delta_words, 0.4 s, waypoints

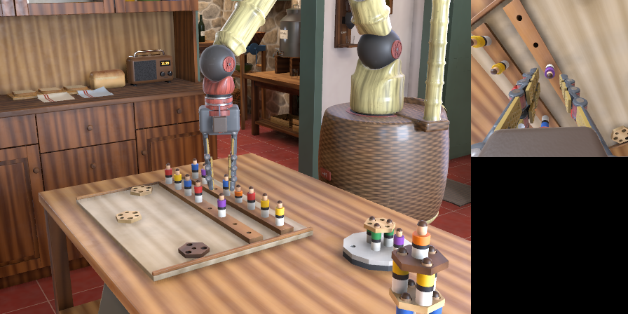R -41 422 1265, 1 100 -1, -100 1 -6, 34. Base. Camera 537, 0 28 96, 100 2 0

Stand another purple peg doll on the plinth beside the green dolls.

R left 2 down 36 near 1 tipaway 0 B500500500
